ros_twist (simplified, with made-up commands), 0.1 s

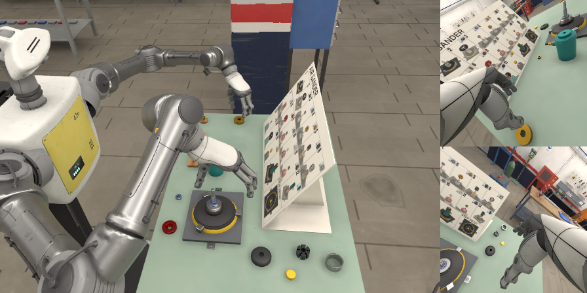R 587 -150 316, 0 0 -100, 100 0 0, 104, tips 9 -10 133, 25 112 135, 7 113 135, -11 113 131. L 563 448 101, 1 -5 -100, -77 64 -4, 59, tips 12 -13 134, 25 -89 136, 7 -89 135, -11 -43 71. Base. Camera 676 -686 910, -13 74 -66, 99 13 -4

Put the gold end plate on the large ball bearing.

right_twist: {linear: {x: 0.000, y: 0.000, z: 0.000}, angular: {x: 0.00, y: 0.00, z: 0.00}}
right_gripper: {position: 0.104}
right_thumb: {thumb_x: 0.000, thumb_y: 0.000, thumb_z: 0.000}
right_index: {index_x: 0.000, index_y: 0.000, index_z: 0.000}
right_middle: {middle_x: 0.000, middle_y: 0.000, middle_z: 0.000}
right_ring: {ring_x: 0.000, ring_y: 0.000, ring_z: 0.000}
left_twist: {linear: {x: 0.008, y: 0.159, z: -0.087}, angular: {x: 0.06, y: -0.05, z: -0.04}}
left_gripper: {position: 0.059}
left_thumb: {thumb_x: 0.000, thumb_y: 0.000, thumb_z: 0.000}
left_index: {index_x: 0.000, index_y: 0.000, index_z: 0.000}
left_middle: {middle_x: 0.000, middle_y: 0.000, middle_z: 0.000}
left_ring: {ring_x: 0.000, ring_y: 0.000, ring_z: 0.000}
cmd_vel: {linear: {x: 0.000, y: 0.000}, angular: {z: 0.00}}
